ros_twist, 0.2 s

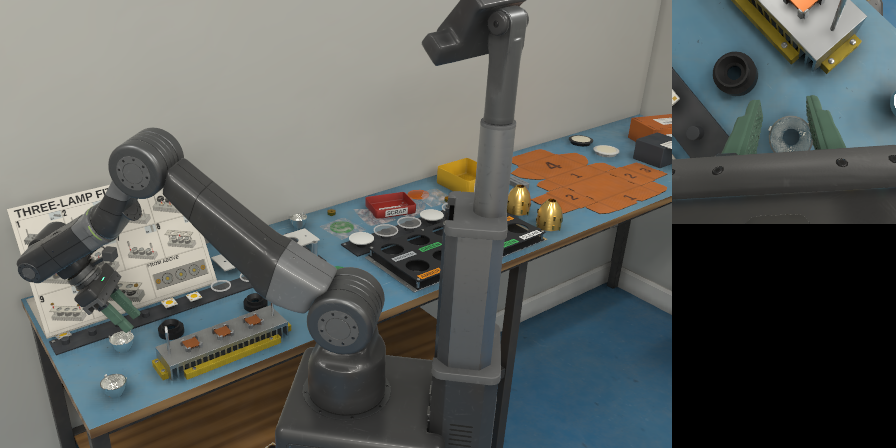R 558 -130 79, -58 -8 -81, -13 99 0, 41. Base. Camera -124 1055 975, 17 -87 -46, -98 -19 -1

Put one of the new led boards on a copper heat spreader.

twist: {linear: {x: 0.089, y: -0.010, z: -0.004}, angular: {x: -0.03, y: 0.01, z: 1.45}}
gripper: {position: 0.041}
cmd_vel: {linear: {x: 0.000, y: 0.000}, angular: {z: 0.00}}
